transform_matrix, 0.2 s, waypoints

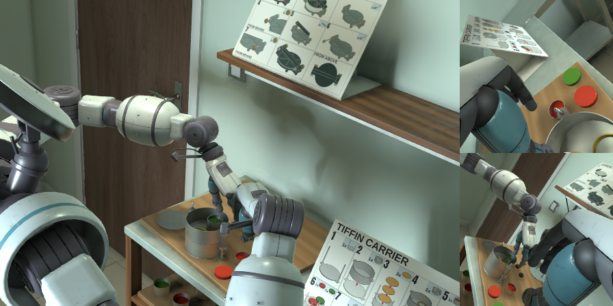R 495 -291 1223, 22 36 -91, 47 77 42, 33, tips 22 31 153, 34 84 154, 9 85 154. L 714 13 1011, 18 -2 -98, -2 100 -2, 37, tips 21 -18 153, 22 -98 155, 8 -54 93. Base. Camera -379 -1217 2075, 58 66 -47, 77 -63 7
right matrix: -0.854 0.473 0.218 0.495 0.521 0.773 0.362 -0.291 0.003 0.423 -0.906 1.223; gripper: 0.033; thumb: 0.022 0.031 0.153; index: 0.034 0.084 0.154; middle: 0.009 0.085 0.154
left matrix: -0.984 -0.019 0.180 0.714 -0.023 1.000 -0.016 0.013 -0.179 -0.019 -0.984 1.011; gripper: 0.037; thumb: 0.021 -0.018 0.153; index: 0.022 -0.098 0.155; middle: 0.008 -0.054 0.093
base: 0.000 0.000 0.000

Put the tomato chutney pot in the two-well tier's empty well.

right matrix: -0.854 0.472 0.219 0.494 0.521 0.772 0.364 -0.291 0.003 0.424 -0.905 1.224
left matrix: -0.999 -0.023 0.032 0.716 -0.023 0.999 -0.023 -0.021 -0.031 -0.023 -0.999 1.008; gripper: 0.038; thumb: 0.022 -0.017 0.153
